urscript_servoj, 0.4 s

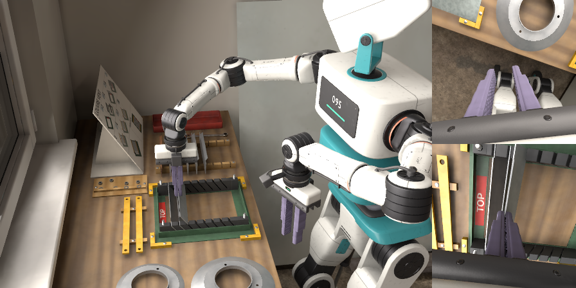R joints 76 42 -88 79 82 -79 -41, 533 -261 88, 1 3 -100, -98 20 0, 1. L joints 108 50 -106 129 -82 81 94, 341 180 218, -1 0 -100, 30 -95 0, 31. Torso joints 376. Base. Camera 837 1142 1135, -25 -82 -52, -95 30 -1
servoj([1.3187, 0.7335, -1.5381, 1.3811, 1.4321, -1.3799, -0.7148]) # right
rq_move(253) # right
servoj([1.8792, 0.8699, -1.8482, 2.2509, -1.4338, 1.4150, 1.6440]) # left
rq_move(194) # left
set_torso([0.376])
set_base([0.000, 0.000, 0.0000])

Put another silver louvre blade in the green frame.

servoj([1.2806, 0.7670, -1.5390, 1.4269, 1.4171, -1.3399, -0.6922]) # right
rq_move(255) # right
set_base([0.000, 0.000, -0.0002])
